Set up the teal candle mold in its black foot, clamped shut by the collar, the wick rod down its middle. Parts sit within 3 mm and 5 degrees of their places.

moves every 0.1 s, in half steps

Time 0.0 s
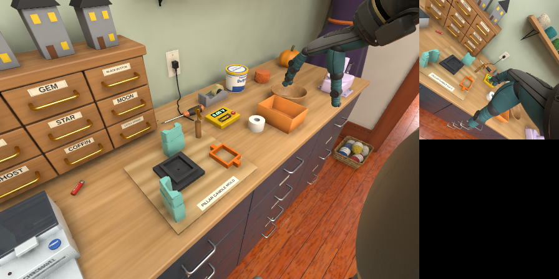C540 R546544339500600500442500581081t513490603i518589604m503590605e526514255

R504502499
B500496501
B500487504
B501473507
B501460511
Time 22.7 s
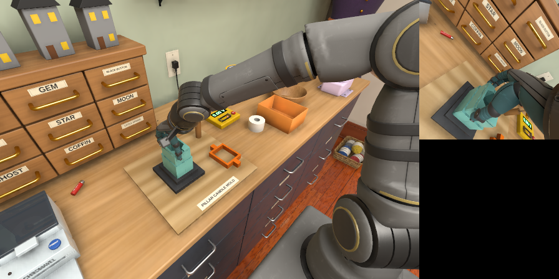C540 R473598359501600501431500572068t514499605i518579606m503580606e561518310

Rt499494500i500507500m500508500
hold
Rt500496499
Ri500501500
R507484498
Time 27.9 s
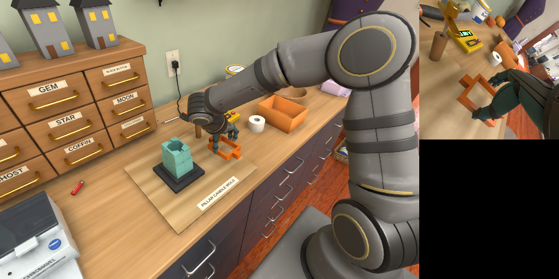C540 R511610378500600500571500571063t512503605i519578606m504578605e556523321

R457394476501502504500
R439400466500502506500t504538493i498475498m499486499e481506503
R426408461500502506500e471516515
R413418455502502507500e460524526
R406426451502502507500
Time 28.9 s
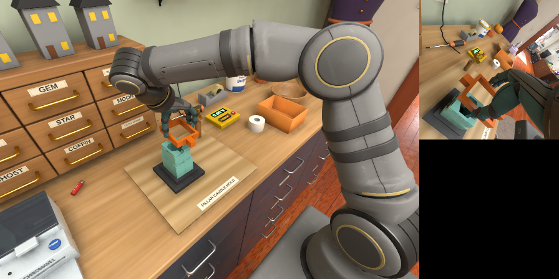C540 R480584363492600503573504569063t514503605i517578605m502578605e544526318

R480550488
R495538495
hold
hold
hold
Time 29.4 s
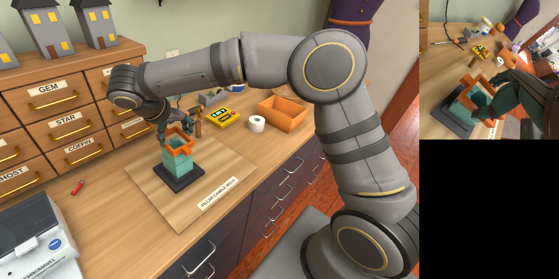C540 R476590362491600503573504568063t514503605i517578605m502578605e542528320

Rt500538493m501487499
hold
hold
hold
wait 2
R505508497
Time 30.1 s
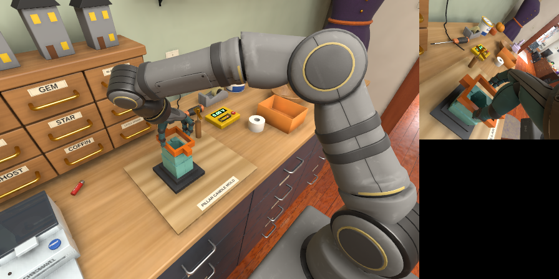C540 R477590362491600503573504568063t512503605i517578605m503578605e542528320

R504514495
R504518495
R503516497
R503510497
R501506496
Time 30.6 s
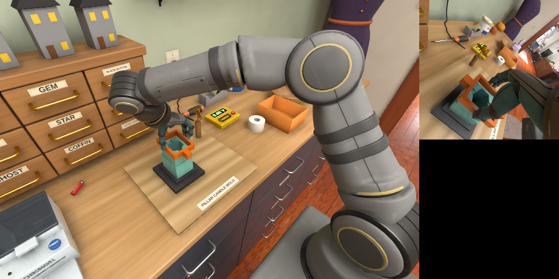C540 R476593362491600503573504568063t512503605i517578605m503578605e541528320

R501504496
R503506497e481526522
R502506499
R502506501500500500500
R502508501501500498500
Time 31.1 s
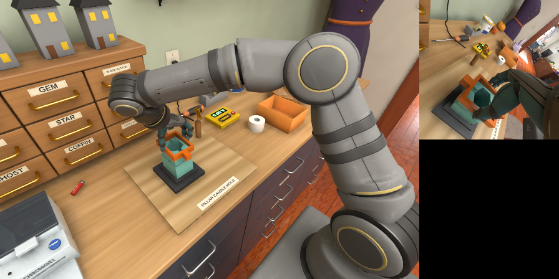C540 R476594362491600503573504568063t512503605i517578605m503578605e541529321

R502510499499500496500
R504514499496500493500
R504516499494500490500
R504512499496500491500
hold
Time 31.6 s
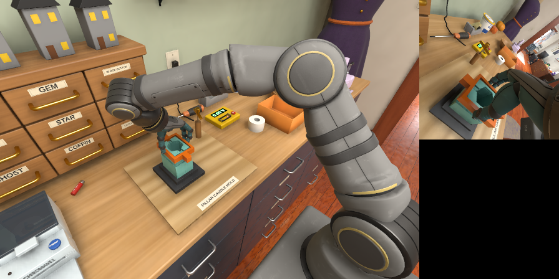C540 R476597362497600501573502568063t512503605i517578605m503578605e538532323

Rt503537493m500486498
hold
hold
R502508499495500496500
R502518501491500493500
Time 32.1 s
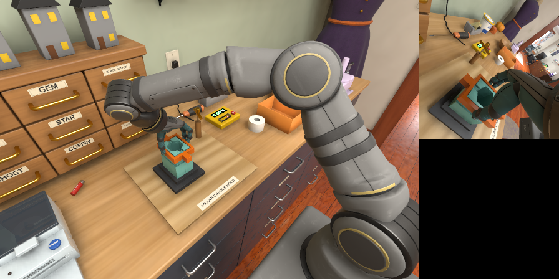C540 R476597362498600501573501568063t513503605i517578605m503578605e537533323

R502530501491500493500
R502534499
R505526497
Rt502529496i500481499m501490499
R505504497500500500500t500510500i500493500m500496500
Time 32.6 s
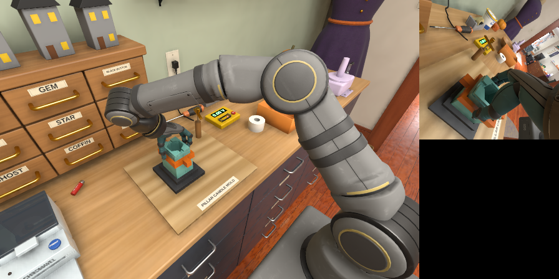C540 R476602362501600497573501568063t512502605i517578605m503578605e535535325

Rt500499500i500501500m500501500
Rt500499500i500502500m500501500
Rt500499500i500502500m500502500
Rt500499500i500502500m500502500
Rt500494500i500505500m500506500
R504500499t501491499i500507499m500509500
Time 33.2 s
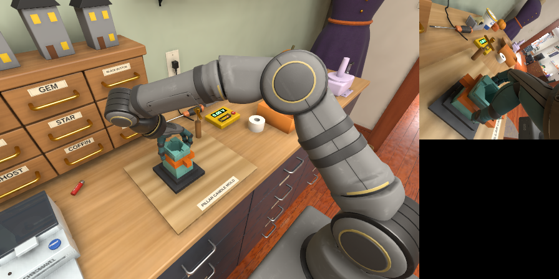C540 R475602362502600497573501568071t512498604i517582605m503582605e535536325

Rm501506500
Rt500497500i500502500m501502500
hold
R505488497
R505468497
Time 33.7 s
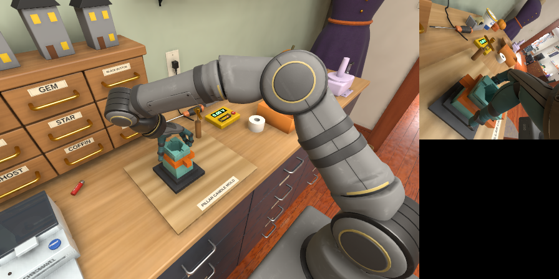C540 R475602362502600497573501568081t512491604i517587605m504588605e535535324

R506442502500496500500t500508501i500494501m500495500
R508422508500490500500t500514501i500488501m500489500
R516424531499472502500i500489500m500488500
R528442564499448502500t500510499i500491499m500488500e538486513
R538466594501426504500t500509499i500492499m500488500e559482520
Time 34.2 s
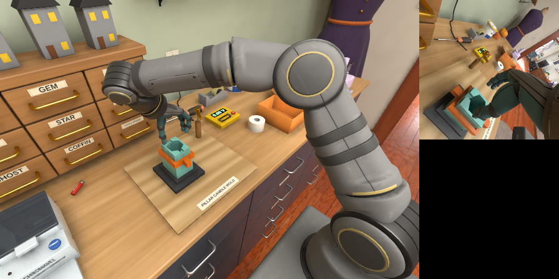C540 R477589367502600497564501577057t513505605i517574606m504575605e540531322

R544482610501410504500t500511500i500489500m500488500e570482524
R547492617503404505500t500505500i500498500m500499500e572488524
R549494617503402503500t501515498i500491499m500497499e570498532
R547496617503404503500t500502500i500497500m500496500
R545496614503406503500t500502500i500495500m500495500
